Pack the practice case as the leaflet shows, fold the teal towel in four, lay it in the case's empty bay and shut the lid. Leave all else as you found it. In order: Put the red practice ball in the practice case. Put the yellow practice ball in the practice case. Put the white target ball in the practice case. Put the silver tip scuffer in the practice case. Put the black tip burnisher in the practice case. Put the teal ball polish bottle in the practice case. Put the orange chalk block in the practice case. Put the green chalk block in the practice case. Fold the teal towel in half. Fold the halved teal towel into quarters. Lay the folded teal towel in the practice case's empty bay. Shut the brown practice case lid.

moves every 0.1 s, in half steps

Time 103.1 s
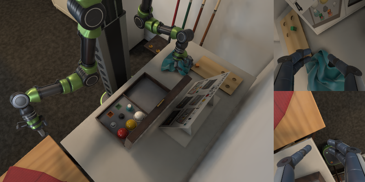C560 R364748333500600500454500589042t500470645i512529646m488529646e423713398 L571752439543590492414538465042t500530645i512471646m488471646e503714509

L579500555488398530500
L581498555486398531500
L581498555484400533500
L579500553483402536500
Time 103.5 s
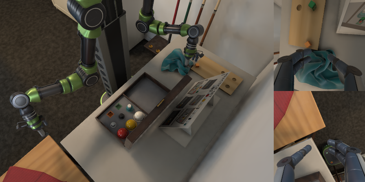C560 R364748333500600500454500589042t500470645i512529646m488529646e423713398 L583752448527596505442520421042t500530645i512471646m488471646e506716501

L576506552481404536500
L569518548483412536500
L559532542483422529500
L542550532487448520500
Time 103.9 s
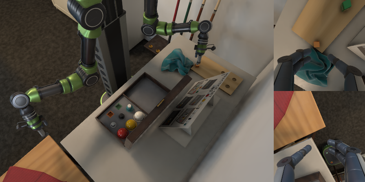C560 R364748333500600500454500589042t500470645i512529646m488529646e423713398 L594755455504600503486503401042t500530645i512471646m488471646e514717496

L525560522492472510500
L512548513
L506528507
hold
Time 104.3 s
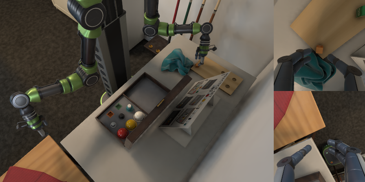C560 R364748333500600500454500589042t500470645i512529646m488529646e423713398 L597763458499600500498500400042t500530645i512471646m488471646e515717495

hold
hold
L499518502t500496500i500503500m500504500
L499536502501500498500t500497499i500501500m500501500
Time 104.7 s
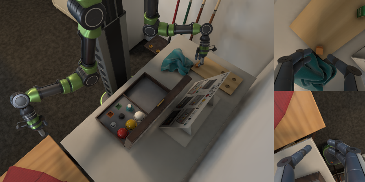C560 R364748333500600500454500589042t500470645i512529646m488529646e423713398 L597764458500600500498500400039t500529645i512472646m488472646e515717495

L499548502t500493498i500505499m500505499
L499548502t500499500i500501500m500501500
L501532502t500495499i500504499m500504499
L501518502t500501501i500501501m500500501
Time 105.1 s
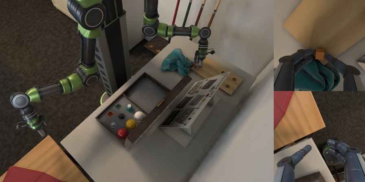C560 R364748333500600500454500589042t500470645i512529646m488529646e423713398 L597771458501600501498501400032t500524644i512475646m488475646e514717495

L501506502t500497500i500502500m500502500
Lt500503501i500500501m500499501
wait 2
Lt500492500i500508500m500508500
Lt500498500i500501500m500501500
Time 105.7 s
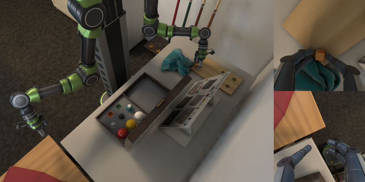C560 R364748333500600500454500589042t500470645i512529646m488529646e423713398 L597771458501600501498501400032t500525645i512476647m488476647e514717495

Lt500495499i500504499m500504499
Lt500495500i500505500m500505500
Lt500496500i500505500m500505500
Lt500496500i500504500m500504500
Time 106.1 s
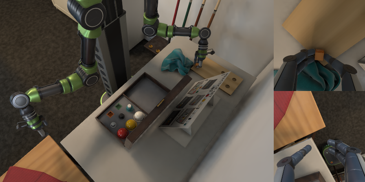C560 R364748333500600500454500589042t500470645i512529646m488529646e423713398 L597771458501600501498501400020t500519645i512482647m488481647e514717495

Lt500499500i500501500m500501500
Lt500496499i500503499m500503499
Lt500493497i500505498m500505498
Lt500492497i500506498m500506498
Lt500492497i500507498m500507498
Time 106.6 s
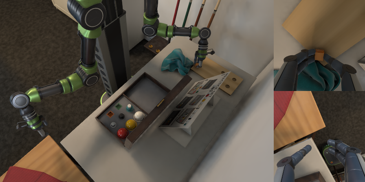C560 R364748333500600500454500589042t500470645i512529646m488529646e423713398 L597771458501600501498501400019t500518645i512482646m488482646e514717495

hold
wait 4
L501482502
L501452502
L496416499
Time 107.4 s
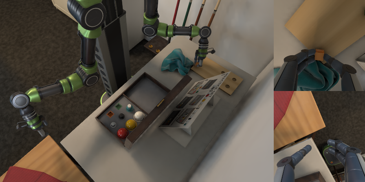C560 R364748333500600500454500589042t500470645i512529646m488529646e423713398 L597768458501600501498501400019t500518645i512482646m488482646e514717495

L486386494
L461388478498504501500
L428414457501510502500
L399450441501514502500
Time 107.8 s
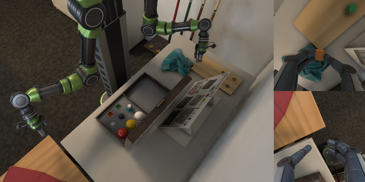C560 R364748333500600500454500589042t500470645i512529646m488529646e423713398 L590751453501600500496501400019t500518645i512482646m488482646e512717496

L383478428501516502500
L376492424498518501500
L373498423498518501500
L373500423498518501500
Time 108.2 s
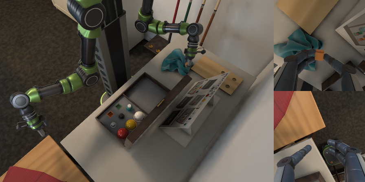C560 R364748333500600500454500589042t500470645i512529646m488529646e423713398 L571749441501600501486501401019t500518645i512482646m488482646e504715503

L373500423499518502500
L373502423499518502500
L373502423499518502500
L373502423498518501500
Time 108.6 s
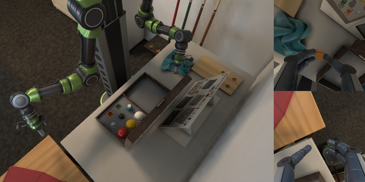C560 R364748333500600500454500589042t500470645i512529646m488529646e423713398 L550750428501600501476502403019t500518645i512482646m488482646e504714511

L371502421496518501500
L371502421496518501500
L373500421499518502500
L373500421499518502500
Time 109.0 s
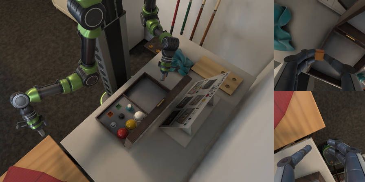C560 R364748333500600500454500589042t500470645i512529646m488529646e423713398 L530750416501600501467501406019t500518645i512482646m488482646e512715513

L373500421499518502500
L370502419499518502500
L371500421499518502500
L371500421499518502500
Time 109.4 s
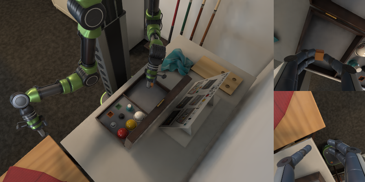C560 R364748333500600500454500589042t500470645i512529646m488529646e423713398 L509750403501600501457501410019t500518645i512482646m488482646e518716503

L373500421499518502500
L373500421498518501500
L373500421498518501500
L371500421499518502500
